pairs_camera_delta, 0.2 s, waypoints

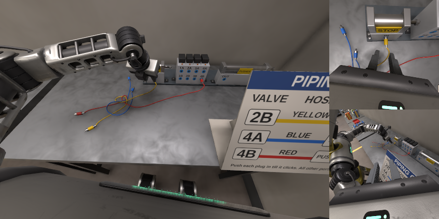R 362 -74 55, -78 -6 62, 47 -71 53, 28. L -65 -141 497, 13 16 98, 96 23 -17, 28. Base. Head 8 53. Camera 402, 0 -60 -80

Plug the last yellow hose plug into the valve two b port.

R: position x=+0 y=+0 z=+0 | L: position x=-8 y=+6 z=-4 rotation rx=-0.3 ry=+5.7 rz=+7.6 | base forward=+0 left=+0 turn_left=+0.0
